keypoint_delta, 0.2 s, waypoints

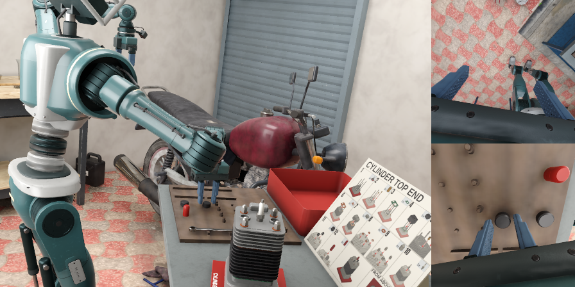R 36 552 1369, 1 100 -1, -94 0 -34, 34. L -335 222 1822, 0 100 0, 57 0 -82, 110. Base. Camera 592, 3 26 97, 99 -12 0

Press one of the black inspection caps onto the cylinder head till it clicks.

R500507500 L500500500 B500500500
